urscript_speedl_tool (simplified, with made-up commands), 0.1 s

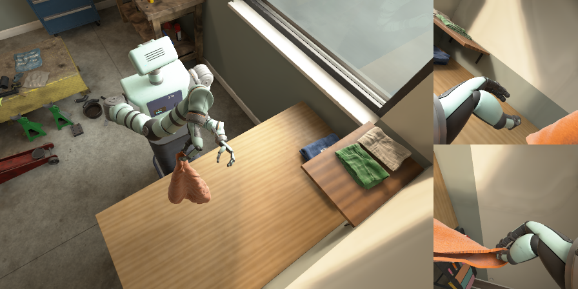R -91 687 328, -62 62 -49, 49 -18 -85, 0, tips 11 31 105, 21 43 106, 1 42 106. L 61 1053 477, -34 11 -93, -94 0 34, 41, tips 12 -13 105, 18 -66 105, 4 -66 106. Base. Camera 1342, 2 88 48, 100 -3 0

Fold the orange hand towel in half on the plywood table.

right: speedl(in_tool([0.000, 0.000, 0.000, 0.00, 0.00, 0.00]), a=5)
right: rq_move(253)
right: set_thumb([0.000, 0.000, 0.000])
right: set_index([0.000, 0.000, 0.000])
right: set_middle([0.000, 0.000, 0.000])
left: speedl(in_tool([0.000, 0.000, 0.000, 0.00, 0.00, 0.00]), a=5)
left: rq_move(127)
left: set_thumb([0.000, 0.000, 0.000])
left: set_index([0.000, 0.000, 0.000])
left: set_middle([0.000, 0.000, 0.000])
set_base([0.000, 0.000, 0.00])
